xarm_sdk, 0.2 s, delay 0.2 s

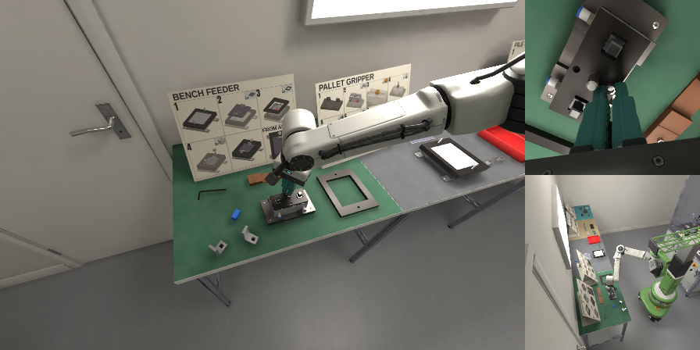R 813 -38 71, 0 0 -100, 80 60 0, 8. Base. Head -22 50. Camera 513 167 569, 59 -23 -77, -37 -93 0
arm.set_servo_cartesian([812.7, -38.0, 70.7, 179.8, -0.2, 126.9])
arm.set_gripper_position(75)
base.move(0.0, 0.0, 0.0)
head.move(-21.6, 50.5)

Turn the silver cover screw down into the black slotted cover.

arm.set_servo_cartesian([812.8, -38.7, 71.3, 179.9, -0.2, 123.9])
arm.set_gripper_position(210)
head.move(-21.7, 50.4)
